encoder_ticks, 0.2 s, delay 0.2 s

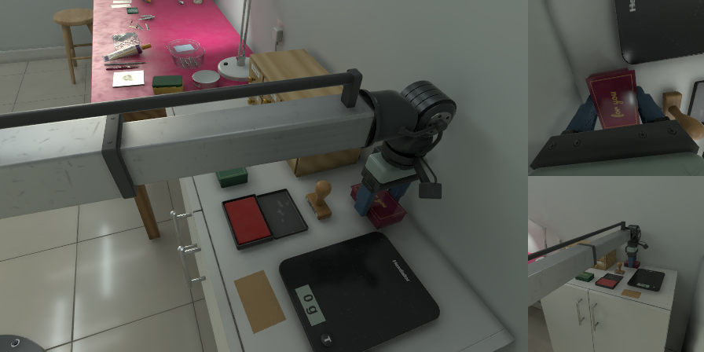R joints -39 93 300 300 0 -93 -98, 901 695 33, 0 0 -100, -69 -73 0, 65. Camera 835 230 495, -26 66 -71, 91 42 6
1602,3103,300,300,2050,994,938,65

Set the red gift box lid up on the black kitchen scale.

1635,3129,283,283,2050,968,913,59
